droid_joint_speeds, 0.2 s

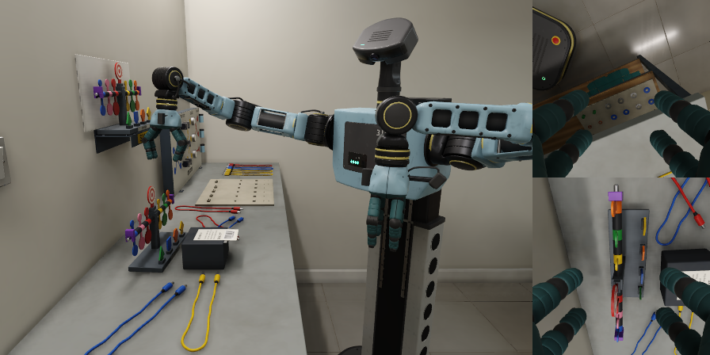R joints 103 59 -79 70 -92 107 56, 537 -425 274, 12 2 -99, -70 71 -7, 59, tips 19 -38 131, 19 38 131, -19 37 131, -19 -38 131. L joints 118 62 -105 117 -78 92 79, 424 240 200, 6 3 -100, 90 43 7, 50, tips 19 33 131, 19 -33 131, -19 -33 131, -19 33 131. Torso joints 691. Base. Camera 1007 581 470, -63 -74 -24, -76 65 0

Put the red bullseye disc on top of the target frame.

[0.07, 0.14, 0.06, 0.15, 0.03, 0.14, 0.01, 0.47, 0.000, 0.000, 0.000, 0.000, 0.000, 0.000, 0.000, 0.000, 0.000, 0.000, 0.000, 0.000, 0.00, -0.01, 0.00, -0.01, 0.00, 0.00, -0.01, 0.55, 0.000, 0.000, 0.000, 0.000, 0.000, 0.000, 0.000, 0.000, 0.000, 0.000, 0.000, 0.000, 0.000, 0.000, 0.000, 0.00]
